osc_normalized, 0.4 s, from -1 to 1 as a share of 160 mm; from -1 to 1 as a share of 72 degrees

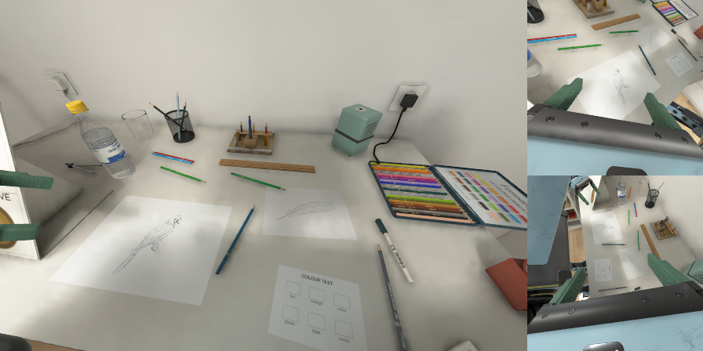R 395 -212 394, 15 73 -66, 99 -9 13, 110. L 379 372 157, 50 -58 -65, -72 -69 6, 110. Base. Camera 258 10 368, 73 9 -68, 12 -99 0

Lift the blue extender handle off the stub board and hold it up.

[0.000, 0.000, 0.000, 0.000, 0.000, 0.000, -1.00, 0.000, 0.000, 0.000, 0.000, 0.000, 0.000, -1.00, 0.064, -0.057, 0.008]
